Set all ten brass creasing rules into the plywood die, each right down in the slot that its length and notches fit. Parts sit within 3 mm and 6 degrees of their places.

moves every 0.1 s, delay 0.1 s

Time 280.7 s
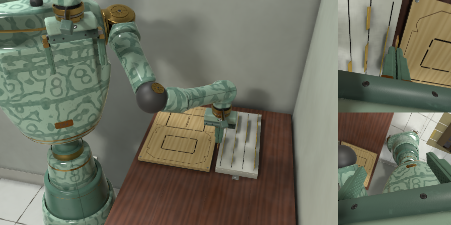C537 R444617452500600500407500463110e373572443 L543728512500600499403500523001e488652473

L457509514
L468513510
L480515506
L491516503
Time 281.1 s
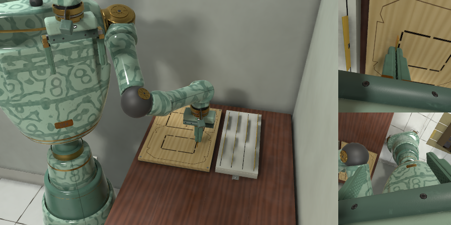C537 R444617453500600500407500463110e373572443 L526732517500600499403500523001e477654470

L497514501
L500509500
L500505501
hold
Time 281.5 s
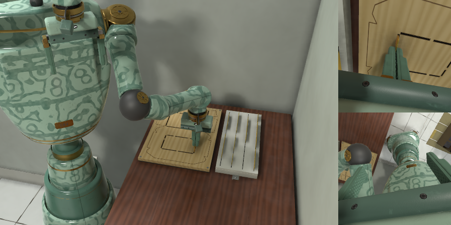C537 R444617453500600500407500463110e373572443 L525737517499600499403499523001e475658472

hold
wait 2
L499500500500499500500
L498501500
hold
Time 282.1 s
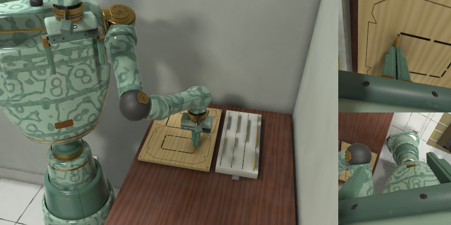C537 R444617453500600500407500463110e373572443 L525738518499600499403499522001e475658472

L500501501
L500503501
L500505500
L500505500
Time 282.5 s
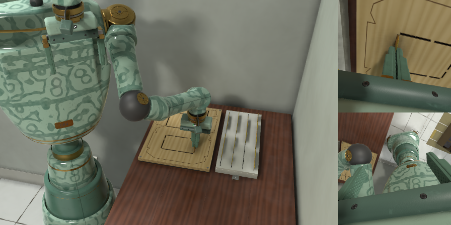C537 R444617453500600500407500463110e373572443 L525739518499600499403499522001e475659472

L500505500
L500506500
L500507500
L500508500
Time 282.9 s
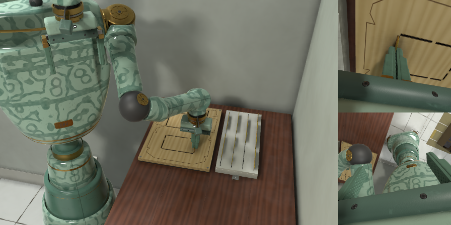C537 R444616453500600500407500463110e373572443 L525740518499600499403500522001e475659473

L500509500
L500509500
L499510500
L500512500
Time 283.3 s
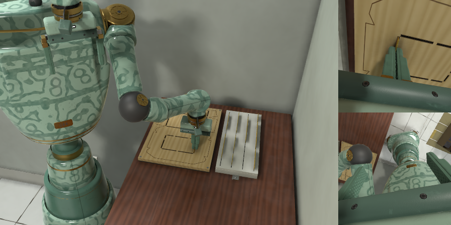C537 R443616453500600500407500463110e373572443 L525741518500600499402500522001e475660473

L500514500
L500517500
hold
L502501500
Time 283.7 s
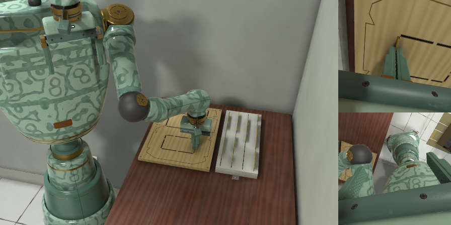C537 R443616453500600500407500463110e373572443 L525741518500600499402500522001e475661473

hold
hold
hold
hold
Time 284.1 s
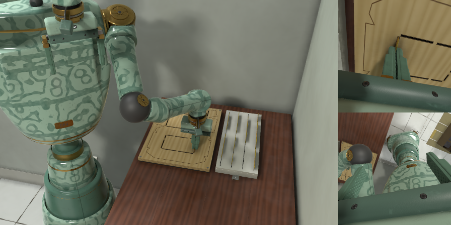C537 R444616453500600500407500463110e373572443 L525741518499600500403499522001e475660473

L502501500500500499513
hold
hold
hold
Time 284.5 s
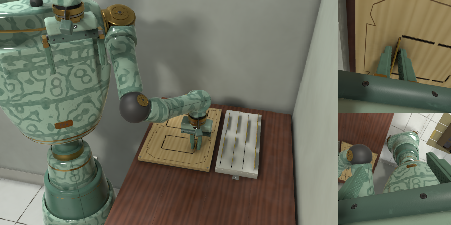C537 R444617453500600500407500463110e373572443 L525742518499600499403500522014e475661473

L499496501500500500506
L500490501
L504484500
L511480500
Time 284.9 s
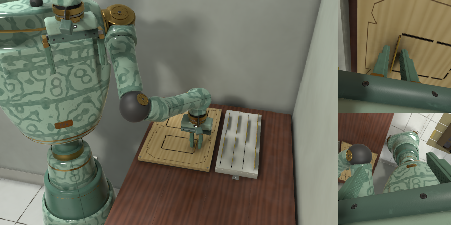C537 R444616453500600500407500463110e373572443 L526739518500600499403500523020e475660473

L522481501
L536485502
L545490503
L546495503
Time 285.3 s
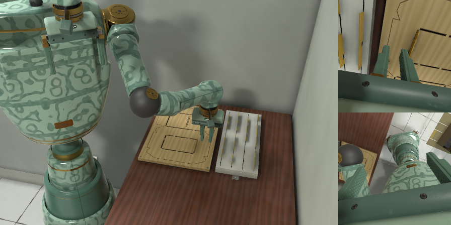C537 R444616453500600500407500463110e373572443 L538732518499600499403499522020e483656473

L538503502500500499500
L525511501
L513515500
L505515500
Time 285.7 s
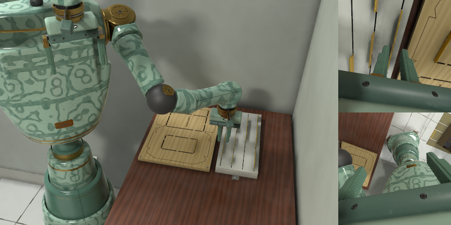C537 R444617453500600500407500463110e373572443 L552734519500600499403500522020e495657479

L501511501
L499505500
L499501500
Le502497499
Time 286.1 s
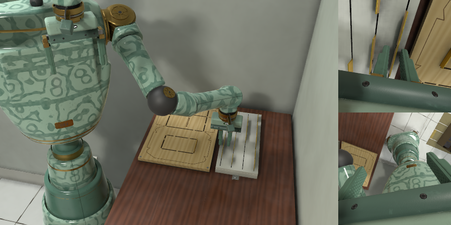C537 R444616453500600500407500463110e373572443 L553738519500600499403500522020e495660481

hold
hold
L500500500499500500480
hold
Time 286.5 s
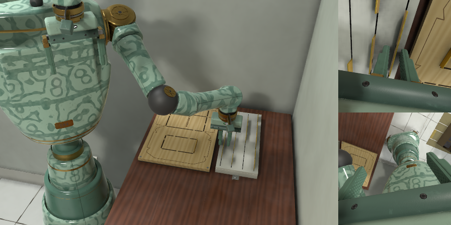C537 R444616453500600500407500463110e373572443 L553738519500600499403500522020e496660481

L500499500500500500500
hold
L501496499
L501489499
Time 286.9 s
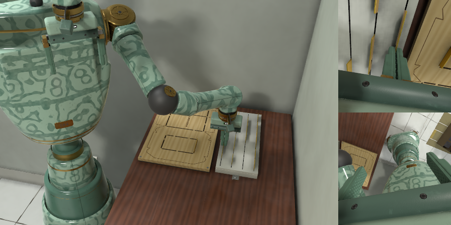C537 R444617453500600500407500463110e373572443 L552738519500600499403500522001e496660481

L500483500500499499500
L497480500500497500500
L492481499500492500500
L485486499500485500500
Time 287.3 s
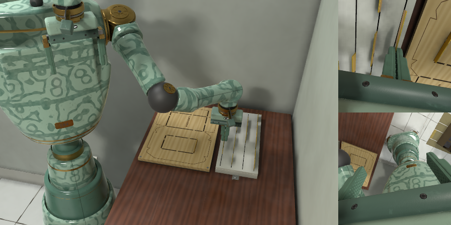C537 R444617453500600500407500463110e373572443 L552731518500600499402500519001e496656479

L478491499500478500500
L471496498500472500500
L466499497500467500500
L463500497500464501500
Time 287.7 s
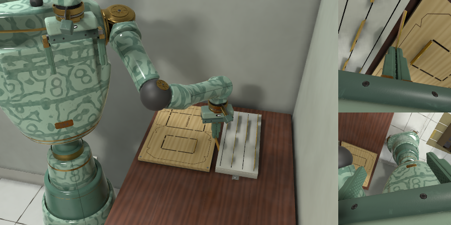C537 R444617453500600500407500463110e373572443 L541728518501600499401501483001e491650474

L462500497500463501500e484479488
L460500496500462501500e484477488
L460500496499462501500e485478490
L461500497499463501500e488479492
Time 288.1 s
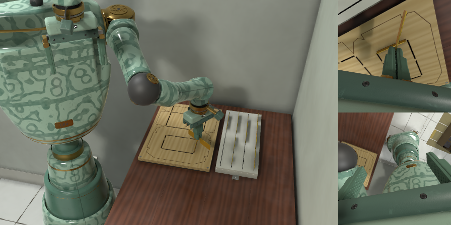C537 R444617453500600500407500463110e373572443 L524728516500600499426500432001e483641468

L464500497500465501500
L468500497500470501500
L475502498500477500500
L483507499500485500500
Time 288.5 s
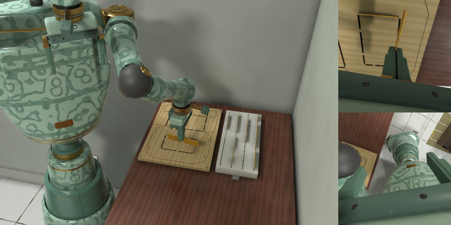C537 R444617453500600500407500463110e373572443 L509728515500600499467499406001e477633465

L491512499499492501500
L497514500
L499511501
L500507500
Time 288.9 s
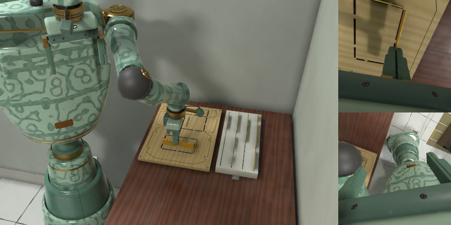C537 R444617453500600500407500463110e373572443 L506733514500600499478499403001e477635465

L500503500
hold
hold
L499501500
L498503500501500500500
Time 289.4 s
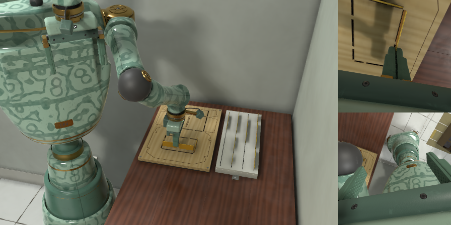C537 R444617453500600500407500463110e373572443 L506735514499600499477499403001e477636465

L498504500
L499504500
L500504500
L500505500
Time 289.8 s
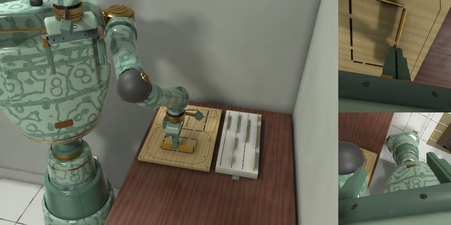C537 R444617453500600500407500463110e373572443 L505736514499600500477499403001e476637465

L500505501
L500504501
L500504500
L499505500
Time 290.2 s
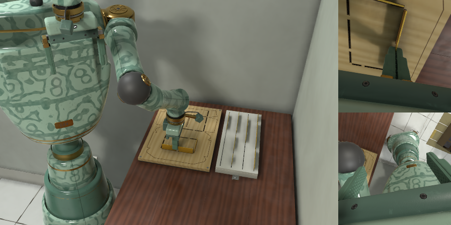C537 R444617453500600500407500463110e373572443 L506739514499600500477499403001e476639466

L499506500
L499507500
L500508500
L500509500
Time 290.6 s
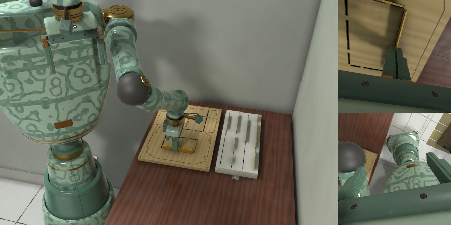C537 R444616453500600500407500463110e373572443 L505740514500600500478500403001e476640466

L500510500
L500512500
L500512500
L500512500
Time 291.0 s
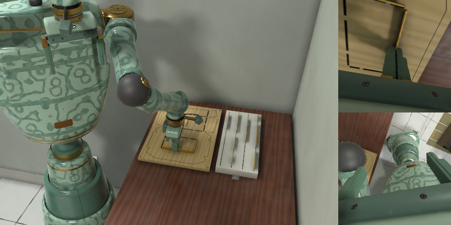C537 R444617453500600500407500463110e373572443 L505741514500600500478500403001e476641466

L500513500
L500516500
L502501500
hold
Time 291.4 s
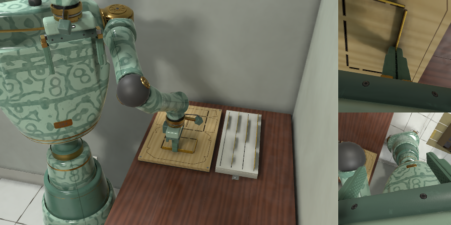C537 R443616453500600500407500463110e373572443 L505741514500600500478500403001e476642466

hold
hold
hold
L501500500
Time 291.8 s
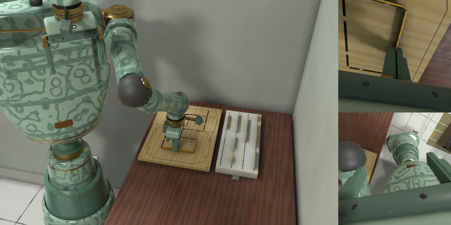C537 R444616453500600500407500463110e373572443 L506741514499600500477499403001e476642466

hold
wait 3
L500500500
hold
hold
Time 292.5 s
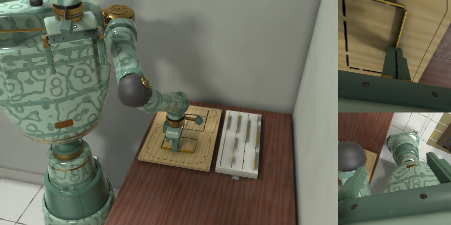C537 R444616453500600500407500463110e373572443 L506741514499600500477499403001e476642466

hold
L500500500500500500513
hold
hold
hold
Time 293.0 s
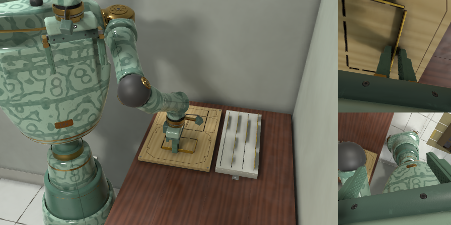C537 R444616453500600500407500463110e373572443 L506741514499600500477499403014e476642466

L500498501500500500506
L501492501
L504485503500503500500
L511481508500508500500
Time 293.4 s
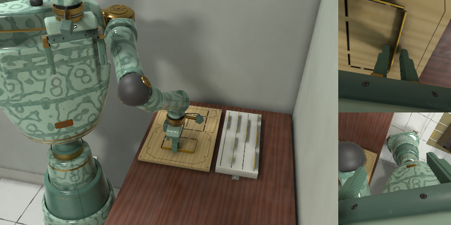C537 R444616453500600500407500463110e373572443 L506739514499600499477499403020e476641466

L520481515500515500500
L531485524500525500500
L540489531500533499500
L544492534500536499500
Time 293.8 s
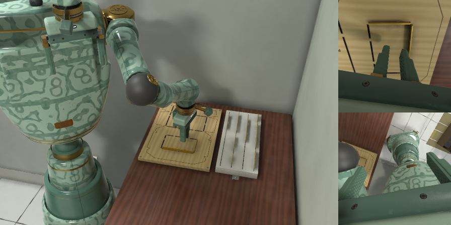C537 R444616452500600500407500463110e373572443 L517732522500600499450499414020e482641468

L545494534500537499500
L545496534501538500500
L545498534501538500500
L544499533500538499500
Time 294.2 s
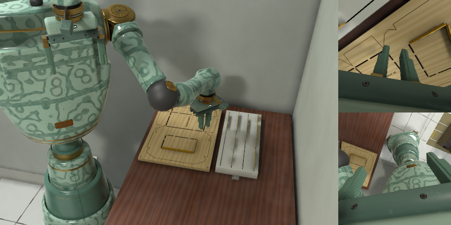C537 R444616453500600500407500463110e373572443 L537730537499600500411499454020e496654478

L543500533499537499500e531518537
L541503531499535499500
L536507527500529499500
L526513519500520499500
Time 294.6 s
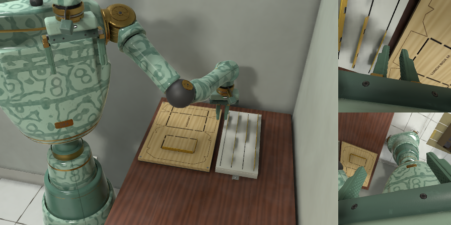C537 R444616453500600500407500463110e373572443 L555731551499600499400499507020e509662494

L515517511500511499500
L507516504500504499500
L502513500
hold
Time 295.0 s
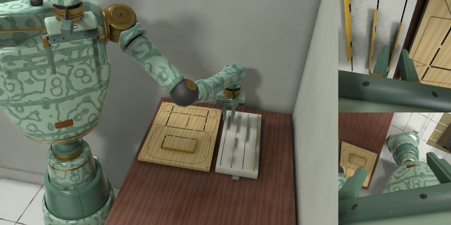C537 R444617453500600500407500463110e373572443 L561737555499600499402499522020e512668504

hold
L499500500
hold
hold
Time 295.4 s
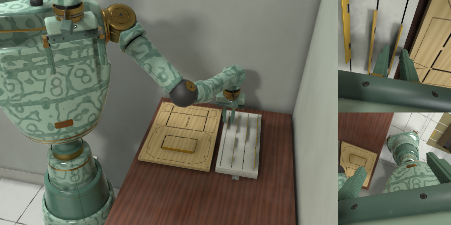C537 R444616453500600500407500463110e373572443 L561738555500600499402500522020e512669505

L500499500500500500480
hold
hold
hold
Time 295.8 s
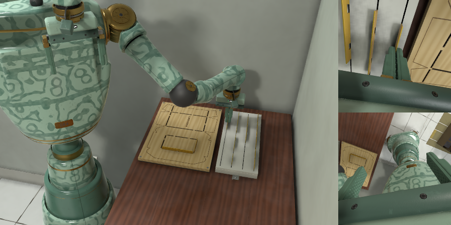C537 R444617453500600500407500463110e373572443 L561738555500600499402500522001e512669504

hold
L500495500500500500500
L499487500
L497481500
L492480500
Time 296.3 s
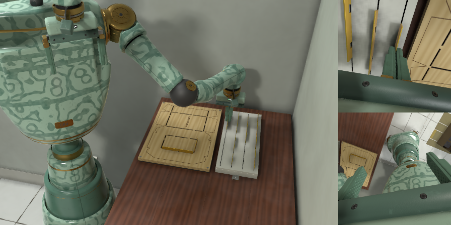C537 R444617453500600500407500463110e373572443 L561736555500600499402500522001e512668504

L482484500
L470489501
L462497501
L458505501
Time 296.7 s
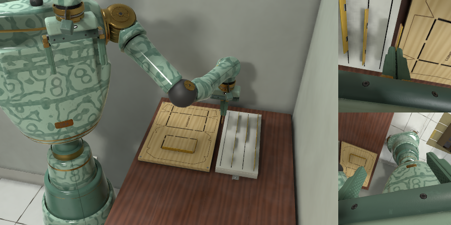C537 R444617453500600500407500463110e373572443 L553729555500600499402500522001e510665498

L465511501
L476514501
L487516500
L495515500
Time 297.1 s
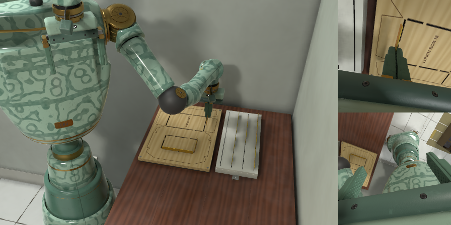C537 R444617453500600500407500463110e373572443 L539733555500600499402500522001e503669494

L499510500
L500505500
L500502500500501500500
hold
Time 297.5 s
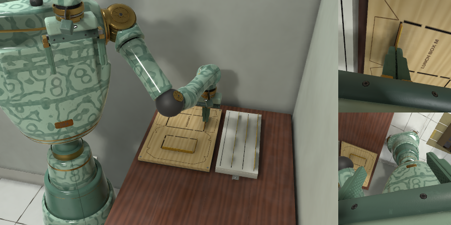C537 R444617453500600500407500463110e373572443 L538738555500600499402500522001e501672495

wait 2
L500500500
L500501500
L499503500
L499504500
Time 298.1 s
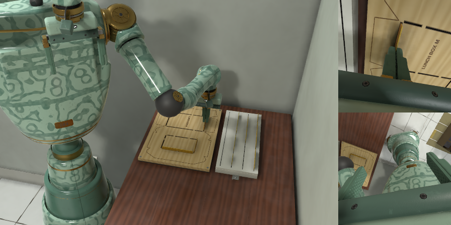C537 R444617453500600500407500463110e373572443 L538738555500600499403500523001e501672495

L500504500
L500505500
L500506500
L500507500
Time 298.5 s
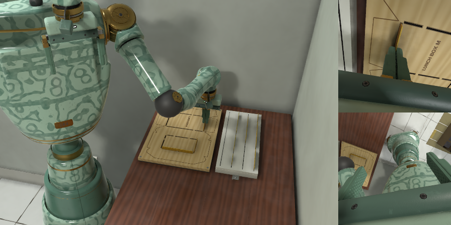C537 R444616453500600500407500463110e373572443 L538739555500600499403500523001e500673495

L500509500
L500510500
L500510500
L500511500
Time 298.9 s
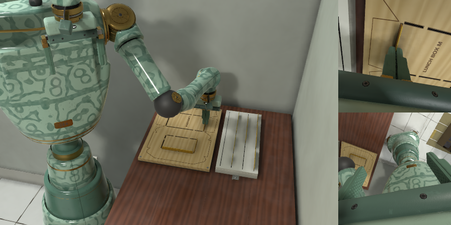C537 R444617452500600500407500463110e373572443 L538741555500600499403500523001e500673496

L500512500
L500512500
L500514500
L500516499
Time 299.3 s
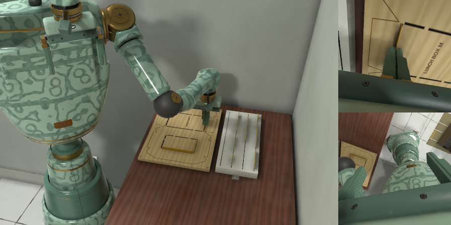C537 R443616452500600500407500463110e373572443 L538742555500600499403500523001e500674496

L500517499
L502501501
hold
hold
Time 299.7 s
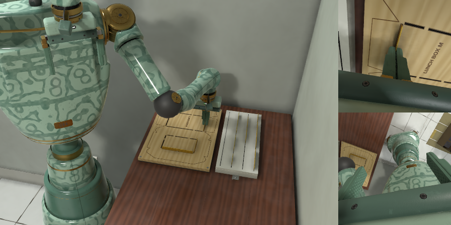C537 R444617453500600500407500463110e373572443 L538742555499600499403499523001e500674496

hold
hold
L500500500500500500500
hold
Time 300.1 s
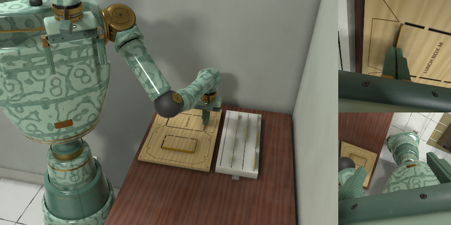C537 R444616452500600500407500463110e373572443 L538742555499600499403499523001e500674496

hold
hold
L501500501500500500513
hold
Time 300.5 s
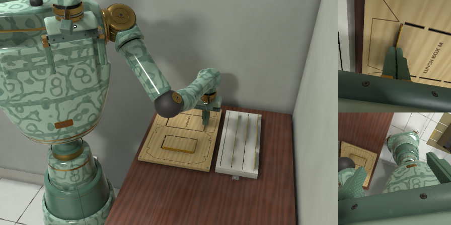C537 R444616453500600500407500463110e373572443 L538742555499600499403499523006e500674496

L500500500500500500506
L500495500500500499500
L501488500
L502483495500500499500
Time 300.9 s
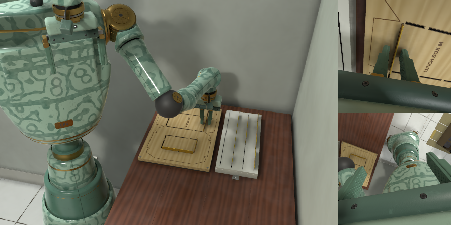C537 R444616453500600500407500463110e373572443 L538740555500600499403500523020e500674496

L504480489
L507483477
L512487465
L515490456
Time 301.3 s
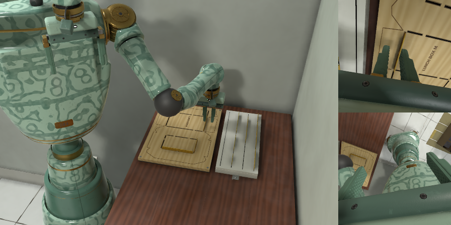C537 R444616453500600500407500463110e373572443 L541733548500600499403500523020e500669491

L517493450
L518495447
L519496447
L519498447
